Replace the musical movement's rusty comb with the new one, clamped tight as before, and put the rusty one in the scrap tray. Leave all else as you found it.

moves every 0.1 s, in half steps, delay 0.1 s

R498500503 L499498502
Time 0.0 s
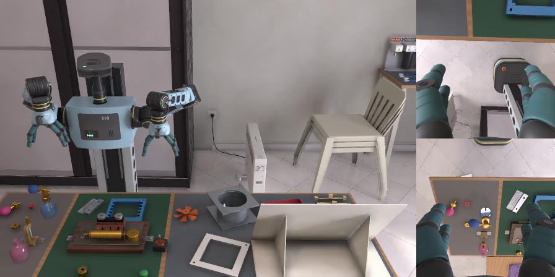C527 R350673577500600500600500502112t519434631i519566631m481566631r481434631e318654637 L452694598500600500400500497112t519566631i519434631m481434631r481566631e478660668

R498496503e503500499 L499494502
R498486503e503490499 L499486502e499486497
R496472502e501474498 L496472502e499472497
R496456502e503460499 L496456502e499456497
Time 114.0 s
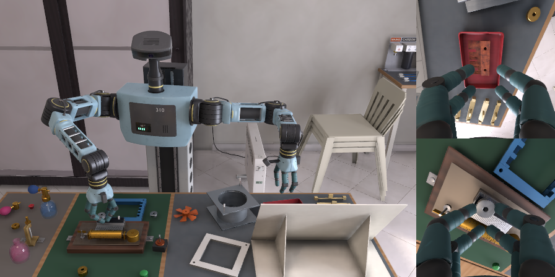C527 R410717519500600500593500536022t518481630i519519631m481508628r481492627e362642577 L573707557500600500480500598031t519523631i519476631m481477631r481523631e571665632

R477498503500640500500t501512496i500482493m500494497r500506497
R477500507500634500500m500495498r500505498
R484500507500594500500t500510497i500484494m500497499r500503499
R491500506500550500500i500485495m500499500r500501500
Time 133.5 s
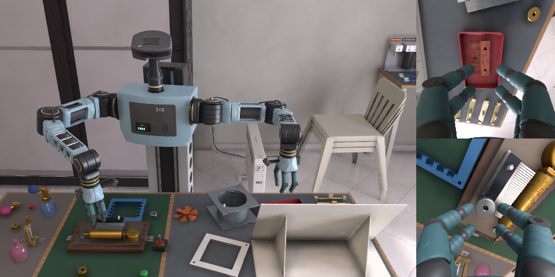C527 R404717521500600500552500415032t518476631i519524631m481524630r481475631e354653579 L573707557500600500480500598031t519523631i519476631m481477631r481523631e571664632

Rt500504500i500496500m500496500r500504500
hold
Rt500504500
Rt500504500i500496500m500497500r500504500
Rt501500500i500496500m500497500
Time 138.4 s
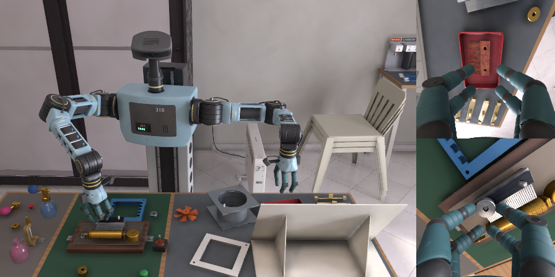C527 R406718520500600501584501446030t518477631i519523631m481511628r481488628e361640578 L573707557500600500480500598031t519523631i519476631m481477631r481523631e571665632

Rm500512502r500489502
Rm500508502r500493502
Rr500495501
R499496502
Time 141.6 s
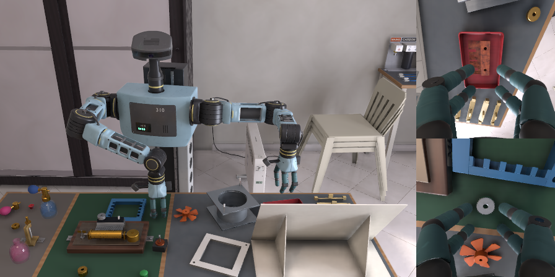C527 R454733548500600500484500599037t519473631i519527631m481526631r481474631e385652570 L573707557500600500480500598031t519523631i519476631m481477631r481523631e571665632

hold
hold
hold
Rt500505500i500495500m500495500r500505500
hold
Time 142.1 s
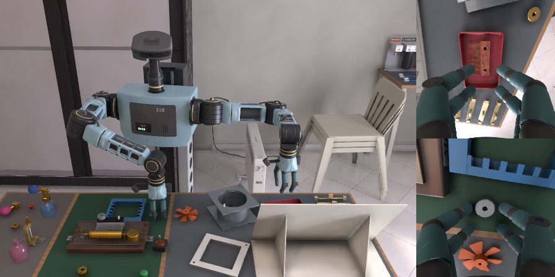C527 R454733548500600500484500599033t519476631i519525631m481524631r481476631e385652570 L573707557500600500480500598031t519523631i519476631m481477631r481523631e571665632

Rt500505500i500495500m500494500r500505500
Rt500505500i500495500m500495500r500505500
Rt500502500i500498500m500499500r500502500
Rt500504499i500494498m500494498r500506498
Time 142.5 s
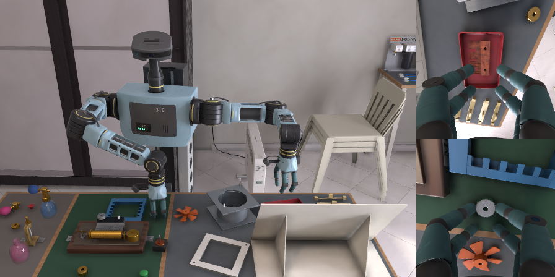C527 R454733548500600500484500599025t519480631i519521631m481519631r481480631e385652570 L573707557500600500480500598031t519523631i519476631m481477631r481523631e571665632

Rt500505498i500491497m500492497r500508497
hold
R499486502500492500500t500505499m500494499r500505499
R499460502500480500500t500505499
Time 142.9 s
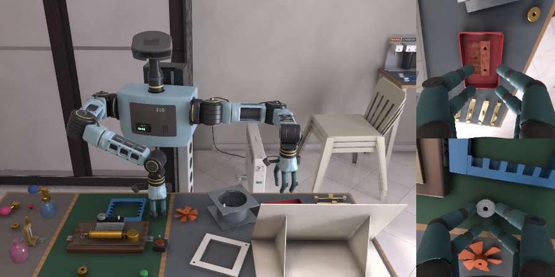C527 R454733548500600500483500599023t519481631i519520631m481512629r481487629e385652570 L573707557500600500480500598031t519523631i519476631m481477631r481523631e571665632

R497430501500456500500
R496404500498426499500
R485400493500402500500
R470410484500388500500
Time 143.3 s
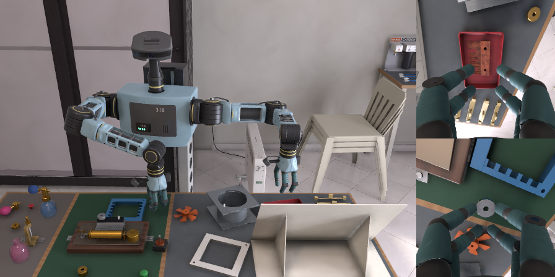C527 R454719548500600499449501586022t519481631i519520631m481510629r481489629e382646571 L573707557500600500480500598031t519523631i519476631m481477631r481523631e571665632

R448434473500386500500
R427460458500384500500e445492509
R410480448500384500500
R401492440499384502500
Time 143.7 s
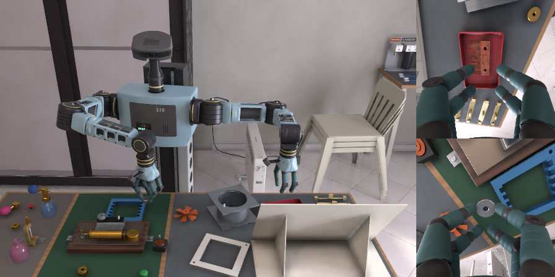C527 R443710541501600500406501534022t519481631i519520631m481510629r481489629e373645573 L573707557500600500480500598031t519523631i519476631m481477631r481523631e571665632

R395496439499384502500
R393498438499384502500
R407506446500394500500
R430518460500412500500
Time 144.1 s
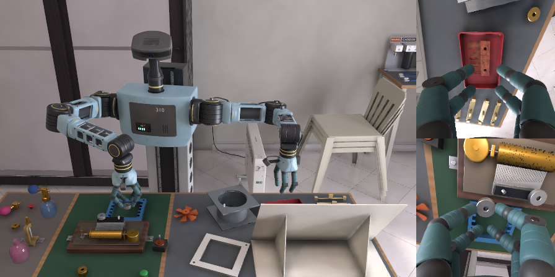C527 R424710530501600501408501461022t519481631i519520631m481510629r481489629e363648575 L573707557500600500480500598031t519523631i519476631m481477631r481523631e571665632

R460524478500438500500
R482516491
R492506498497488501500
hold
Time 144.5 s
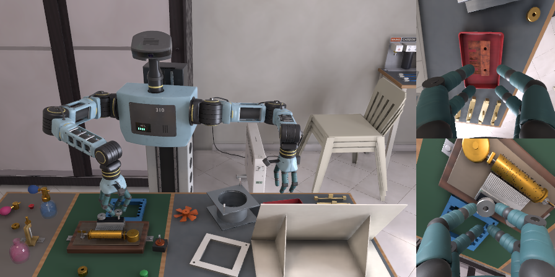C527 R420713528500600501418501443022t519481631i519520631m481510629r481489629e361650576 L573707557500600500480500598031t519523631i519476631m481477631r481523631e571665632

hold
hold
R500506504
R500510504
R500514504
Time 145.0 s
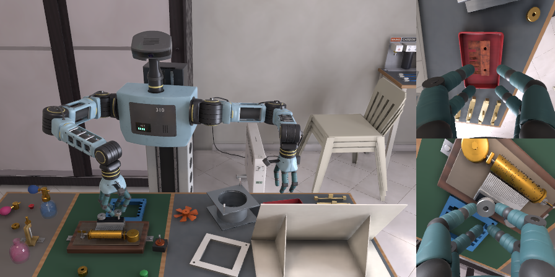C527 R420714528500600500417500444022t519481631i519520631m481510629r481489629e361651576 L573707557500600500480500598031t519523631i519476631m481477631r481523631e571665632

R499512502
R499512502
R499510502
R498508503
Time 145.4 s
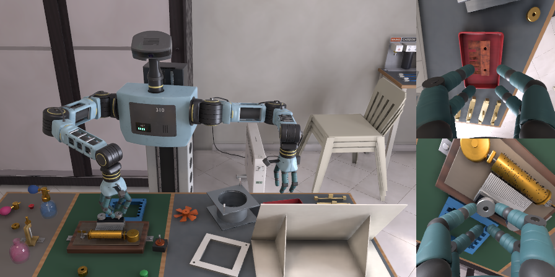C527 R421716528500600500417500444022t519481631i519520631m481510629r481489629e361652575 L573707557500600500480500598031t519523631i519476631m481477631r481523631e571665632

hold
hold
hold
R506500506500548500500t500508497i500487496m500496498r500505498
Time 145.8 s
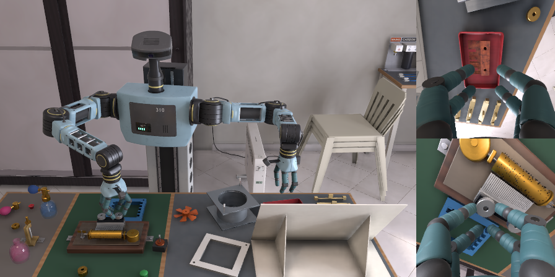C527 R421717528500600500417500444022t519481631i519520631m481510629r481489629e361652576 L573707557500600500480500598031t519523631i519476631m481477631r481523631e571665632

R514500508500596500500t500510496i500484494m500493496r500508496
R519500507500632500500m500493496e520488494
R521500503500642500500t500512496i500482494m500494497r500506497
R522500499500646500500t500513496i500480493m500493497r500507497
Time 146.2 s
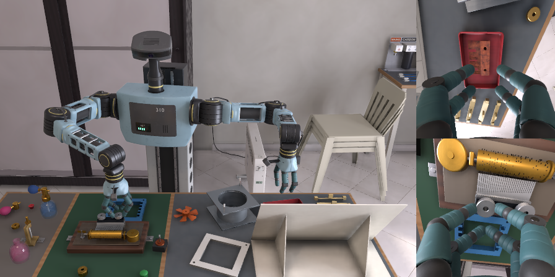C527 R424717528500600500401500515021t519482630i519519631m481506627r481493627e363650575 L573707557500600500480500598031t519523631i519476631m481477631r481523631e571665632

R520500494501646498500t500514495i500477491m500491496r500509496
R518500490501646498500i500478491
R515500486500646500500t500513496i500479492m500493497r500507497
R510500483500646500500t500512496i500481493m500494497r500506498
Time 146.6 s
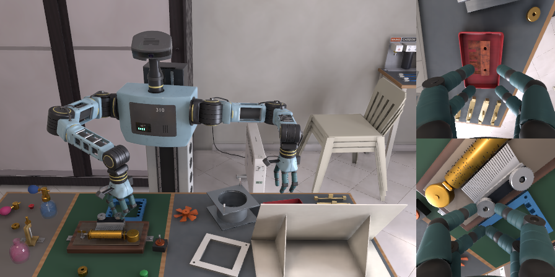C527 R427717526500600500448500585021t519482630i519519631m481506627r481494627e367650573 L573707557500600500480500598031t519523631i519476631m481477631r481523631e571665632

R507500481500646500500m500495498r500505498e526490495
R501500479498646499500t500511496i500483494m500496498r500504498
R498500480498646499500t500510497i500484495m500497499r500503499
R493500481500646500500i500485495
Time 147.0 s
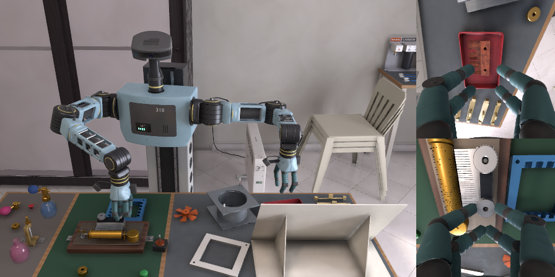C527 R428717523500600500521500598021t519482630i519519631m481506627r481493627e371648573 L573707557500600500480500598031t519523631i519476631m481477631r481523631e571665632

R487500483500646500500t500509497m500498499r500502499
R483500485500646500500i500486495m500498499r500502499
R480500490500646500500t500509498i500487496m500499500r500501500
R478500494498646499500t500508498
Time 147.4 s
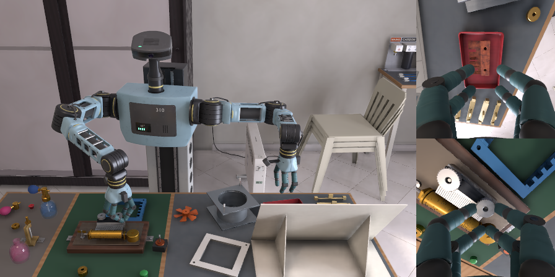C527 R425717520499600500588500547021t519481631i519519631m481506627r481493627e372647573 L573707557500600500480500598031t519523631i519476631m481477631r481523631e571665632

R478500498498638499500
R483500501500598500500i500489497m500500499r500499500
R490500501500552500500t500507498i500491497m500501500
Rt500506498i500492498m500503501r500497501
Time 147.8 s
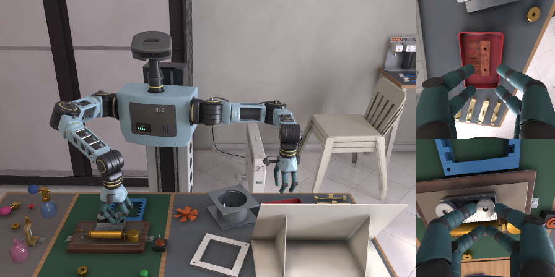C527 R422717519500600500599501485022t518481631i519519631m481507627r481492628e371645573 L573707557500600500480500598031t519523631i519476631m481477631r481523631e571665632

hold
Rt500507498i500490497m500501500r500499500
Rt500506499i500492498m500499500r500501500
R499500502500498500500t500502500i500497500
R501500503500492500500t500499500i500501500m500501500r500499500
R503500502500476500500t500497500i500503500m500504500r500496500
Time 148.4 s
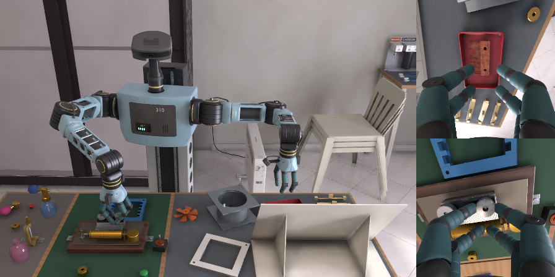C527 R422717519499600500599501484023t518480631i519520631m481508628r481491628e371645573 L573707557500600500480500598031t519523631i519476631m481477631r481523631e571665632

R506500501500452500500t500495499i500505499m500506500r500494500
R511500504498414499500t500494500i500506500m500511502r500489502
R516498508498382499500t500497500i500502500m500511502r500490502e510506495
R519498511500360500500t500500501m500509502r500491502e508506498
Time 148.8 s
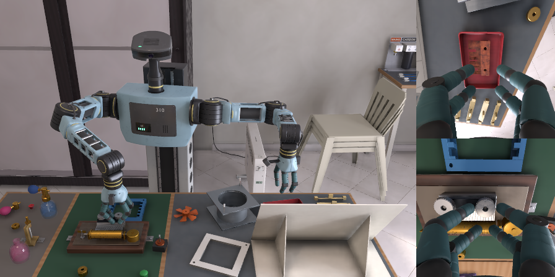C527 R424717519500600500598500518033t518475631i519525631m481516629r481483629e371646573 L573707557500600500480500598031t519523631i519476631m481477631r481523631e571665632

R518498516500354500500t500501500m500506501
R515500518500352500500m500504501
R510500522500352500500r500498501
R504500524500350500500
